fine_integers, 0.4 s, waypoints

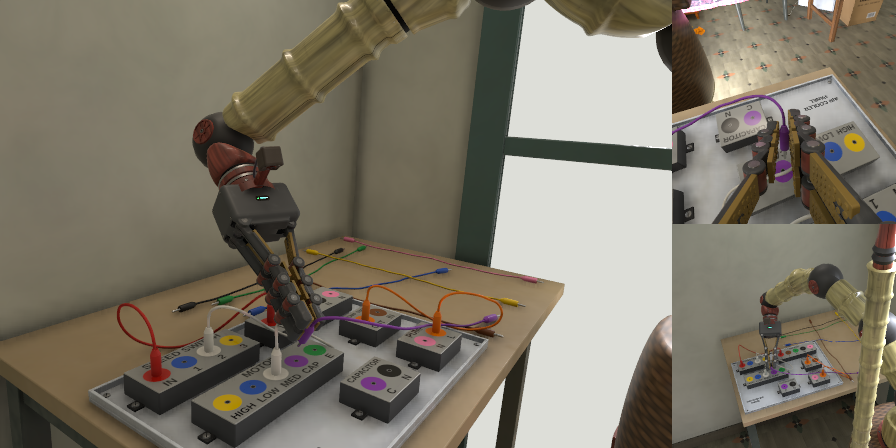R 463 379 98, -77 15 -62, 20 98 0, 10. Camera 107 737 316, 65 -73 -22, -74 -67 6
46312,37922,9818,-2238,-22242,-1063,976

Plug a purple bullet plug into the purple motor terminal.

46263,37896,8973,-2344,-22167,-1179,1
